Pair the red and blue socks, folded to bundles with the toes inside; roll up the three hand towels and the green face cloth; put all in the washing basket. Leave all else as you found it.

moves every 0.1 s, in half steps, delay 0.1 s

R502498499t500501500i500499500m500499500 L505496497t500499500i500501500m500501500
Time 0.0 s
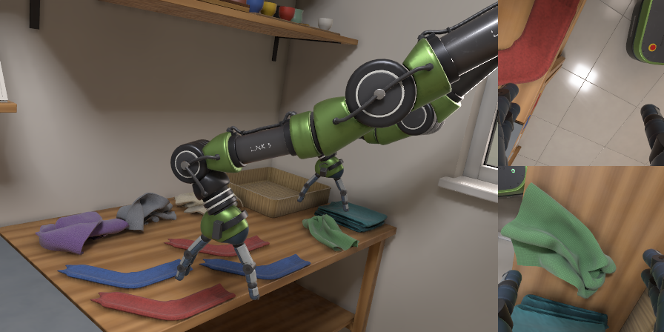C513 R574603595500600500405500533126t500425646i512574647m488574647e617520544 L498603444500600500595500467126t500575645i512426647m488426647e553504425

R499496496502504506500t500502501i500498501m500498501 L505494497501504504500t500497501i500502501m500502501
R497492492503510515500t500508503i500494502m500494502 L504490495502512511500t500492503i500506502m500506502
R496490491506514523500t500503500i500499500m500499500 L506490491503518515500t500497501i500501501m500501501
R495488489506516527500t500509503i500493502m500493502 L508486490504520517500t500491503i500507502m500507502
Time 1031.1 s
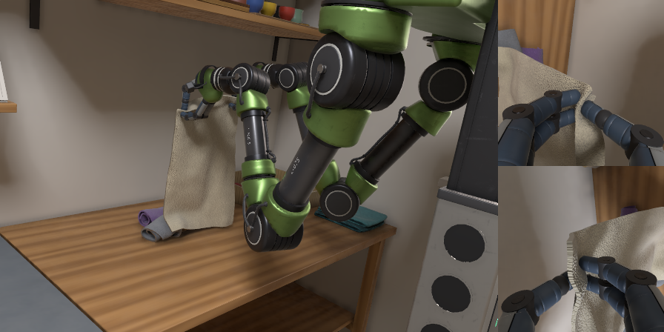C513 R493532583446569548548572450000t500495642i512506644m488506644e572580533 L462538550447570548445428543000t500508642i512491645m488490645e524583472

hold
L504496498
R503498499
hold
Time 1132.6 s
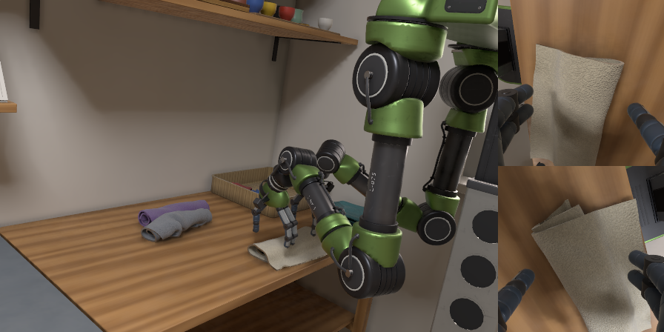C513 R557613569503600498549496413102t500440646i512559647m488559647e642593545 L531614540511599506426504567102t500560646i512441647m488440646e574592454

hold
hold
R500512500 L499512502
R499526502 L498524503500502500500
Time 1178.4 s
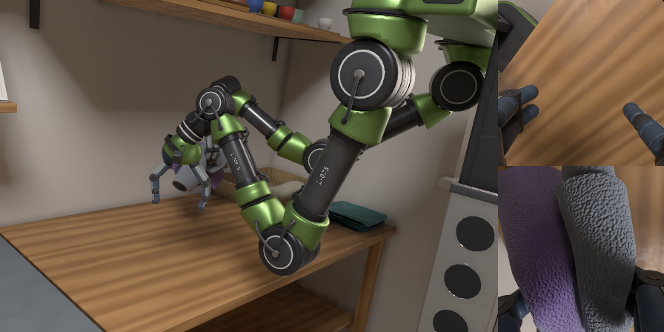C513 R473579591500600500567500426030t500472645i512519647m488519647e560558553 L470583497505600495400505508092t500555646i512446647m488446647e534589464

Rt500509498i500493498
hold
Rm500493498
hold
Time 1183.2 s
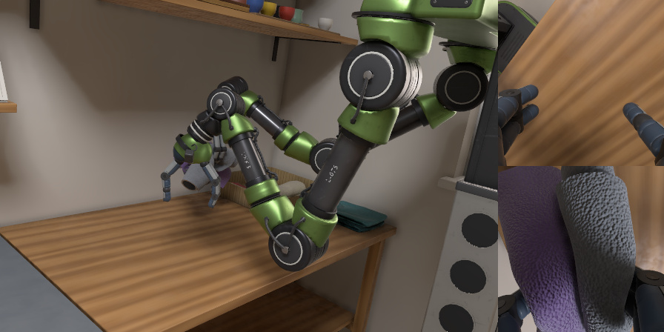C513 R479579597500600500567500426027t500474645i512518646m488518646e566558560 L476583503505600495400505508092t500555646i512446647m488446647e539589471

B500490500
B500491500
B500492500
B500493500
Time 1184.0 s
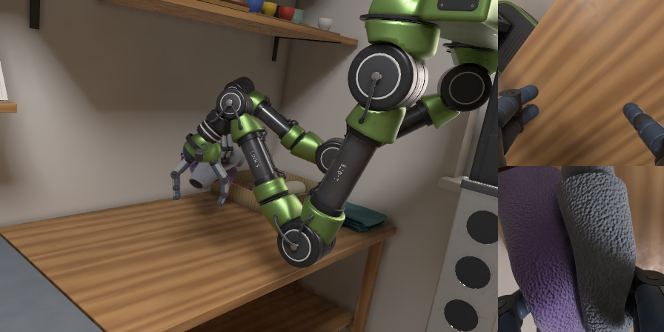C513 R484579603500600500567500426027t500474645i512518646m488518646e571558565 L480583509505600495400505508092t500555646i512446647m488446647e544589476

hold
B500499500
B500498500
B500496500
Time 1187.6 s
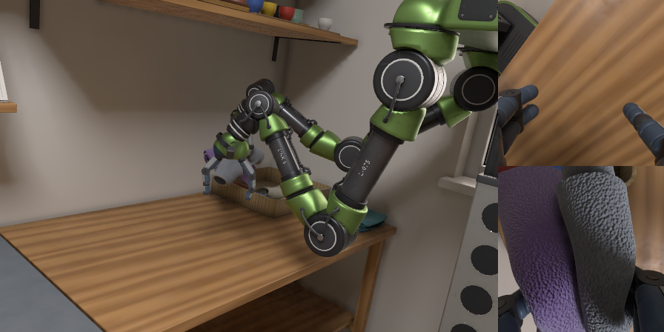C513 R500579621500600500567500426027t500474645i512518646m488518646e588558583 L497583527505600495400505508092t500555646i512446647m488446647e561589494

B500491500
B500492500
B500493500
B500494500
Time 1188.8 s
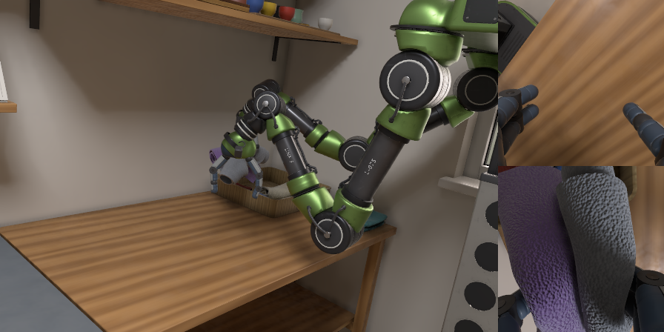C513 R505579625500600500567500426027t500474645i512518646m488518646e592558588 L502583531505600495400505508092t500555646i512446647m488446647e565589499

R528500579
R530500583502504504500
R532498584502504504500
R532500584502506504500
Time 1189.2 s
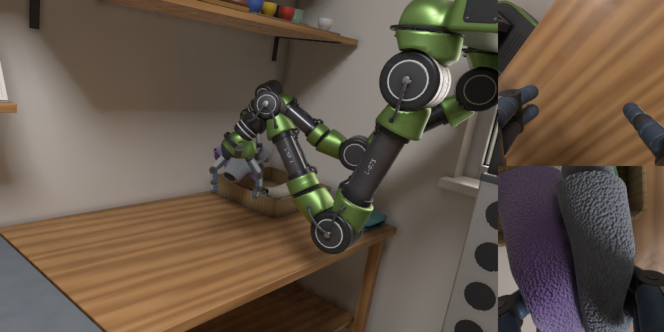C513 R508579635500600501566501425027t500474645i512518646m488518646e594558593 L502583531505600495400505508092t500555646i512446647m488446647e565589499

R530500583
R529500582502506504500
R527502581503506502500
R526504578506506502500
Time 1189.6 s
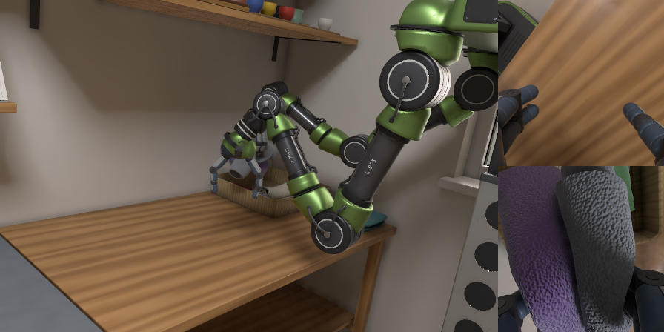C513 R513580651498600502564503423027t500474645i512518646m488518646e596558599 L502583531505600495400505508092t500555646i512446647m488446647e565589499

R524504574506504502500
R522506573506504502500
R522506573506504502500
R521508572506504502500
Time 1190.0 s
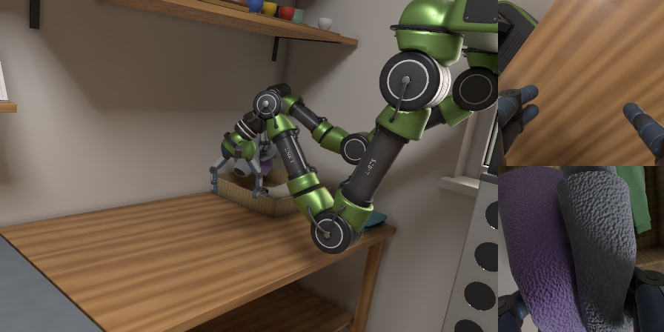C513 R517581665497600505561505421027t500474645i512518646m488518646e598556605 L502583532505600495400505508092t500555646i512446647m488446647e565589499

R520510569507506500500
R520512565509506501500
R517518556
R516526546506502502500
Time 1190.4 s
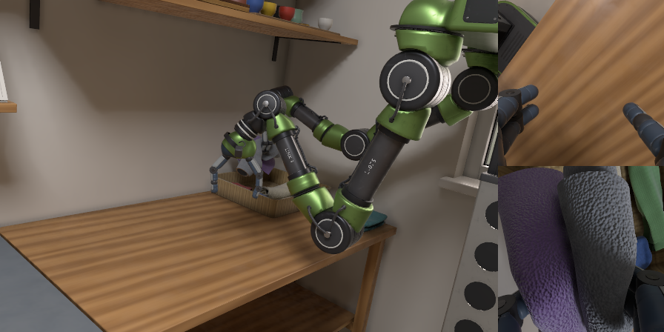C513 R520583678498600509559508420027t500474645i512518646m488518646e599554610 L502583532505600495400505508092t500555646i512446647m488446647e565589499

R513534539
R511536531504500500500
R506526520
hold
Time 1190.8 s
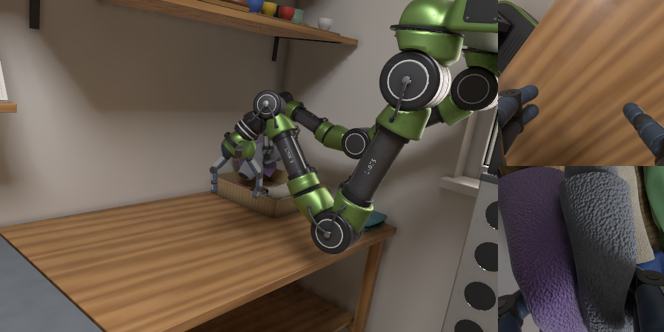C513 R522589685497599511559510420027t500474645i512518646m488518646e601553612 L502583532505600495400505508092t500555646i512446647m488446647e565589499

hold
R504498498
R504498498
hold
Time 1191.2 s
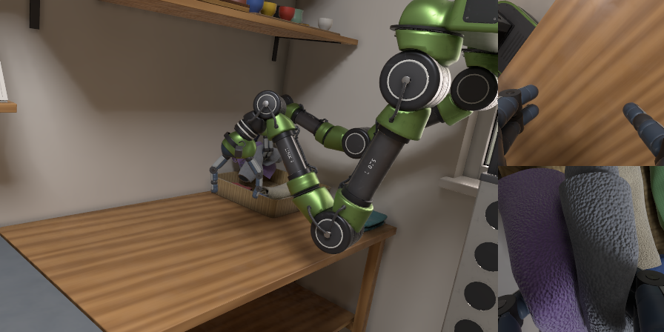C513 R522590686497599512559511420027t500474645i512518646m488518646e601553613 L502583532505600495400505508092t500555646i512446647m488446647e565589499

hold
hold
hold
hold
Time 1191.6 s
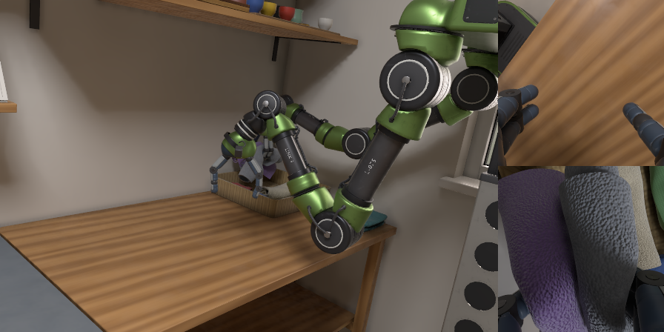C513 R522591686497599512559511420027t500474645i512518646m488518646e601553613 L502583532505600495400505508092t500555646i512446647m488446647e565589499

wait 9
R503510502502500501500
R505522503
R505534503502498501500
R505536503
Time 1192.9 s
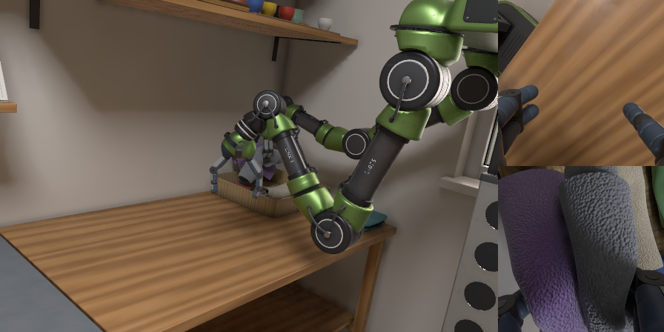C513 R522591687497599512559511420027t500474645i512518646m488518646e601554613 L502583532505600495400505508092t500555646i512446647m488446647e565589499

R506534506
R507532507
R509532508501498503500
R511530509
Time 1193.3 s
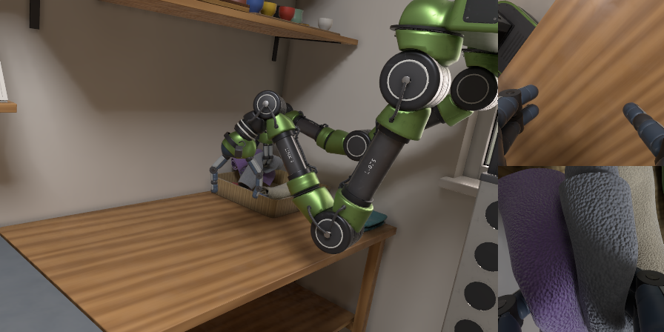C513 R523599688497599512560512421027t500474645i512518646m488518646e602555613 L502583532505600495400505508092t500555646i512446647m488446647e565589499

R512530510
R513528513502500501500
R515528514
R515528514
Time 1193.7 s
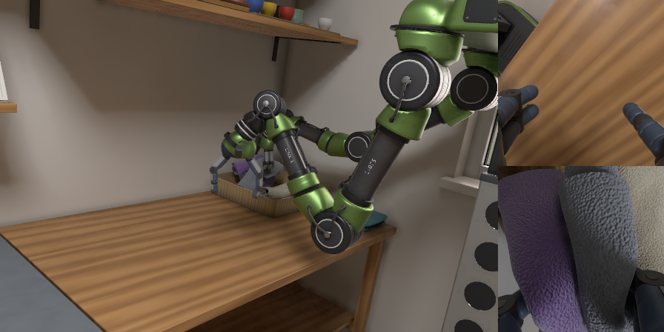C513 R525604690496599512560512421027t500474645i512518646m488518646e604556613 L502583532505600495400505508092t500555646i512446647m488446647e565589499

R514528511503500502500
R512528510
R511530509
R506530509
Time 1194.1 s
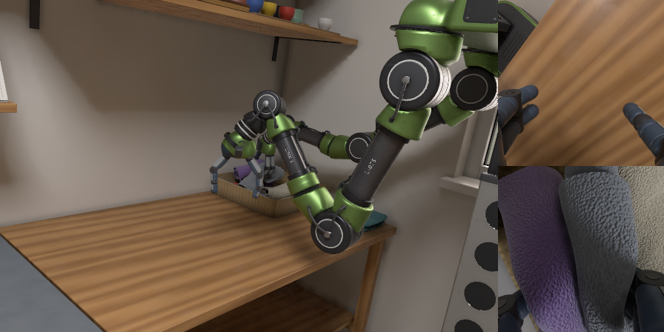C513 R526609692496599513560513421026t500474645i512518646m488518646e605557614 L502583532505600495400505508092t500555646i512446647m488446647e565589499

R506532506501500503500
R506532506502498504500
R507534504
R505532503
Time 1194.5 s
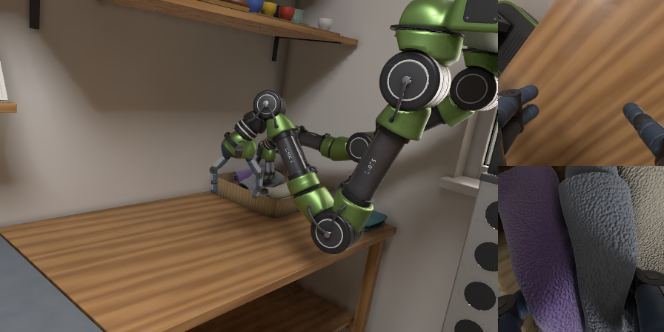C513 R527616694494599514561514422026t500474645i512518646m488518646e606557615 L502583532505600495400505508092t500555646i512446647m488446647e565589499

R504522500m500493498
hold
hold
hold
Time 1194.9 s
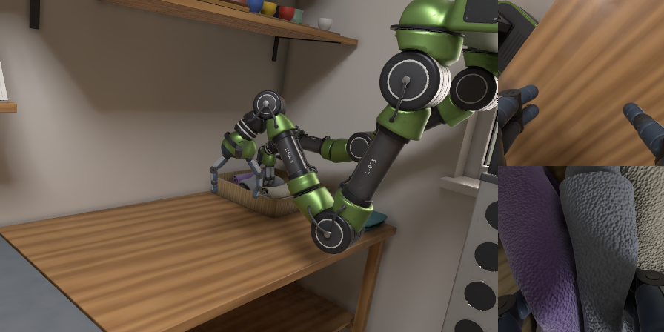C513 R528620695494599514561515422026t500474645i512518646m488518646e606556615 L502583532505600495400505508092t500555646i512446647m488446647e565589499

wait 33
R503502502502498501500
R504506505
R506508506
R504508505502498501500
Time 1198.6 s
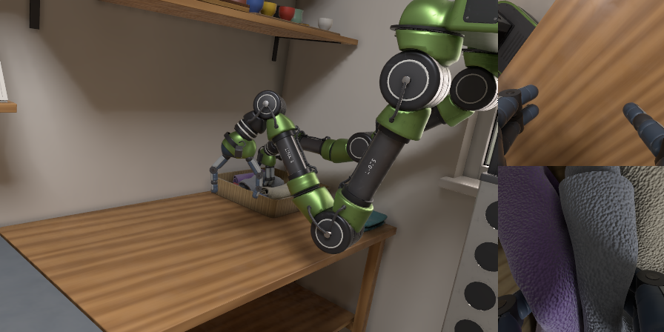C513 R528621695493599515561516423026t500474645i512518646m488518646e606556615 L502583532505600495400505508092t500555646i512446647m488446647e565589499

R504506505
hold
hold
hold
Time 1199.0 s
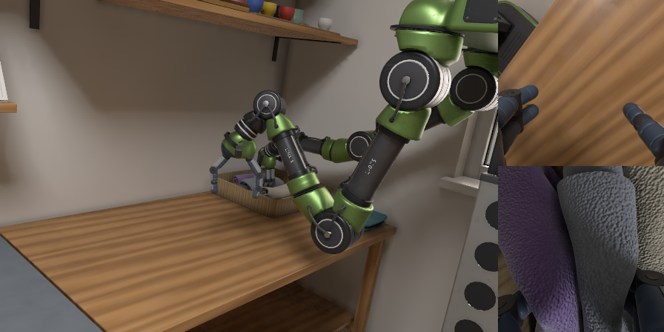C513 R528622696493599515562516423026t500474645i512518646m488518646e606556616 L502583532505600495400505508092t500555646i512446647m488446647e565589499

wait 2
R502498497t500507498m500494498
R502496497t500504499i500499499m500498499
Rt500498500i500508500m500508500
R503496499501502498500t500498501i500508501m500508500
R503496499t500491501i500515501m500515500
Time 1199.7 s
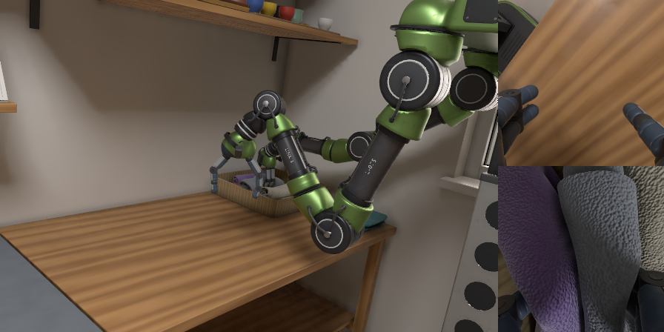C513 R528622696493599516562517423033t500472645i512523646m488523647e606556616 L502583532505600495400505508092t500555646i512446647m488446647e565589499

R501494498t500495501i500509501m500509500
R502494497t500488500i500516499m500515499
Rt500495500i500504500m500505500
R502496497498500499500t500492500i500508500m500508500
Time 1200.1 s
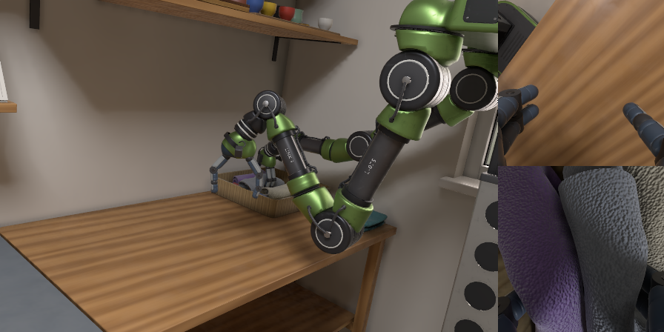C513 R528622696494599516561516423057t500463646i512537647m488537647e606556616 L502583532505600495400505508092t500555646i512446647m488446647e565589499

R502496497t500496500i500503500m500503500
R501494498t500493500i500507500m500507500
R504492498t500496500i500504500m500503500
R504488498498502499500t500493500i500508500m500507500
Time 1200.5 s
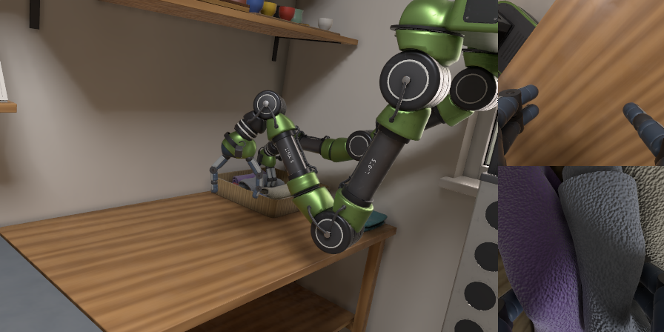C513 R528622696494599515561515423069t500456646i512542647m488543647e606555616 L502583532505600495400505508092t500555646i512446647m488446647e565589499

R505486496t500496500i500504500m500504500
R505484496497502498500t500492500i500508500m500508500
R505484496t500496500i500504500m500505500
R504482498498500496500t500492500i500509500m500508500
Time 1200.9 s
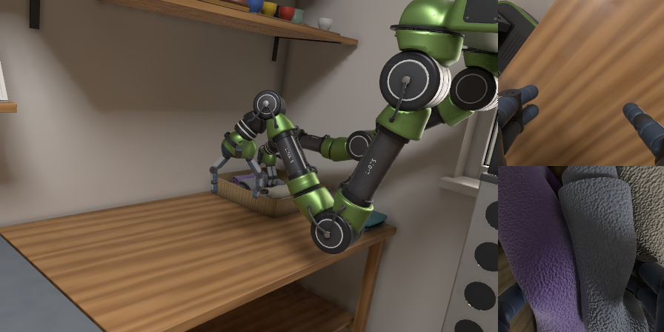C513 R529620696495599514561514422083t500449646i512549647m488549647e606555616 L502583532505600495400505508092t500555646i512446647m488446647e565589499

R505484496498500496500t500495500i500505500m500505500
R505486496t500491500i500509500m500509500
R506488494498502499500t500495499i500505499m500505499
R506490494498502499500t500492499i500509499m500508499
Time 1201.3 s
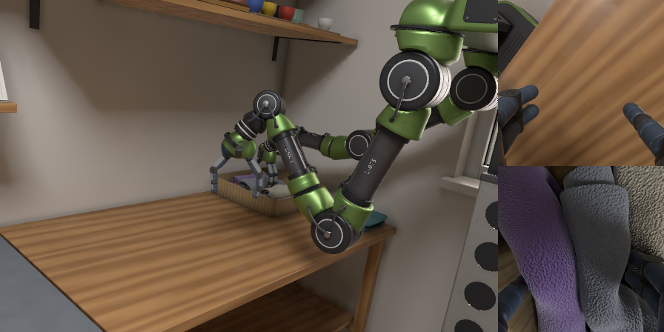C513 R529617695497599513561512422099t500441646i512557647m488557647e605555616 L502583532505600495400505508092t500555646i512446647m488446647e565589499

R506492494497502498500i500506500m500505500
R506494494t500492500i500509500m500509500
R506494494t500497500i500503500m500503500
R508492495499500497500t500492500i500507500m500508500
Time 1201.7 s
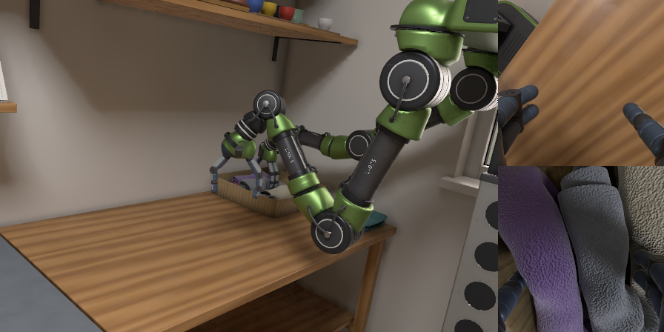C513 R530616695498599511560510421116t500433645i512566647m488566646e605555616 L502583532505600495400505508092t500555646i512446647m488446647e565589499

hold
R505494496
R502496497498502499500
hold
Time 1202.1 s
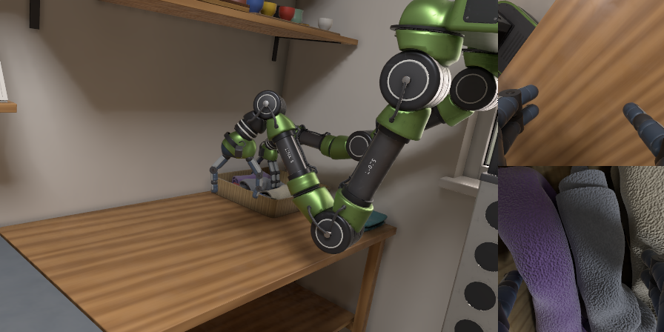C513 R531616694499599511560509421126t500427645i512572647m488572646e606555616 L502583532505600495400505508092t500555646i512446647m488446647e565589499

hold
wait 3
R503494499
R503474499
R503454499
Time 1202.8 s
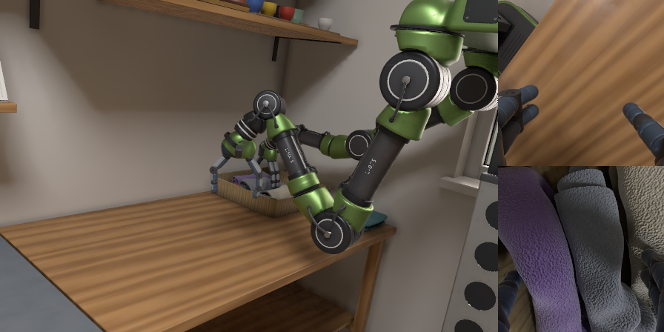C513 R530615694500599510560508420126t500426645i512572647m488572646e605555616 L502583532505600495400505508092t500555646i512446647m488446647e565589499

R503440499
R504436498499502502500
R507436497
R509440496497502501500
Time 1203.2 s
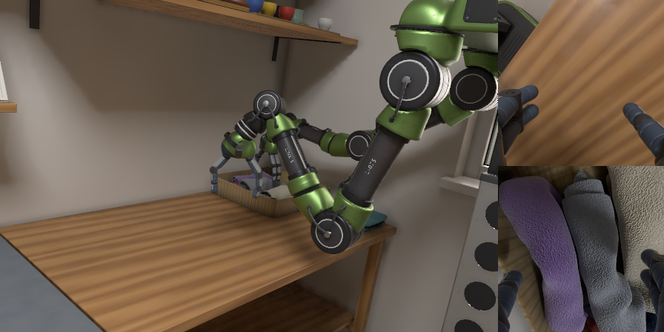C513 R531607694500599510559508420126t500426645i512572647m488573646e606555616 L502583532505600495400505508092t500555646i512446647m488446647e565589499

R512444496496502502500
R515444495494502501500
R516446494
R516446494494502501500
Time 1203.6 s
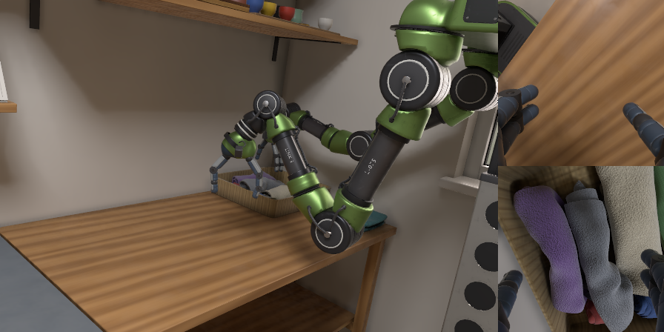C513 R532597694499600508558508419126t500426645i512572647m488573646e606556616 L502583532505600495400505508092t500555646i512446647m488446647e565589499

R518448490496504500500
R522448488494504498500
R524450484494504498500
R526450486494504498500
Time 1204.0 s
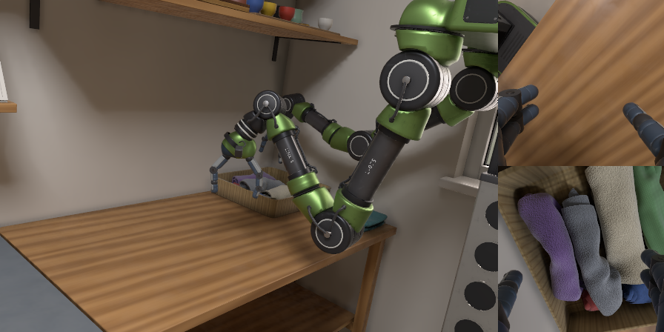C513 R535588692499600505557505418126t500426645i512572647m488573646e607555617 L502583532505600495400505508092t500555646i512446647m488446647e565589499

R527450484492504497500
R524452484492504497500
R516466489
R509482494
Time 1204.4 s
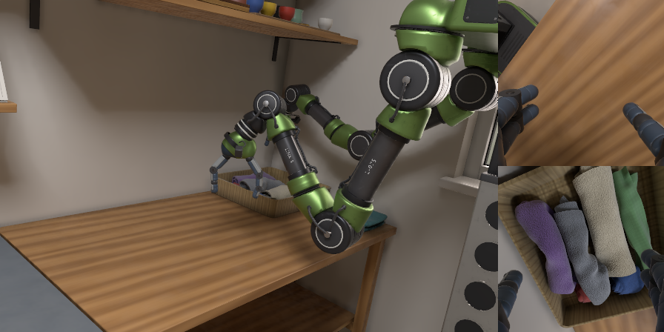C513 R539580690500600501555501416126t500426645i512572647m488573646e607555618 L502583532505600495400505508092t500555646i512446647m488446647e565589499

hold
hold
hold
R521498478500502500500t500497500i500503499m500503500
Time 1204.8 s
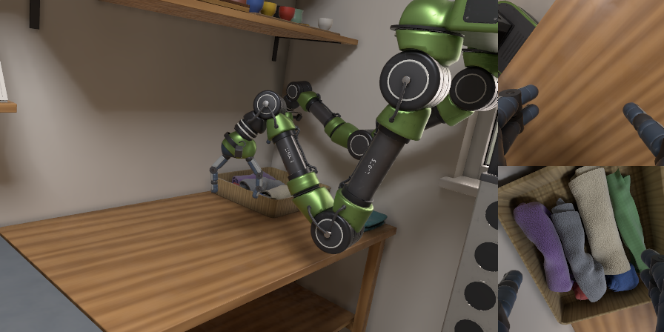C513 R540578689500600500555500416126t500426645i512572647m488573646e607555618 L502583532505600495400505508092t500555646i512446647m488446647e565589499

R538496458500504500500t500496499i500505498m500504499
R551496442500504500500t500495498i500506498m500505498
R556496438500506500500i500505498
R556496438t500495497i500505497m500505497
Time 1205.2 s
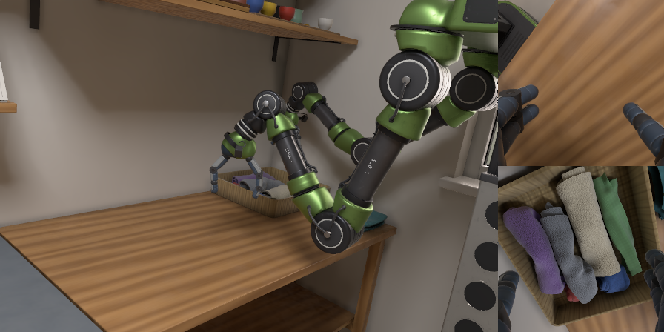C513 R545577684500600501553501415126t500423644i512576646m488576646e610560615 L502583532505600495400505508092t500555646i512446647m488446647e565589499

R556498438498506499500t500497498i500503498m500503498
R556496438498506499500t500494496i500506496m500506496
R556498438498506499500t500497498i500503498m500503498
R555498435498506499500t500494496i500506496m500506496
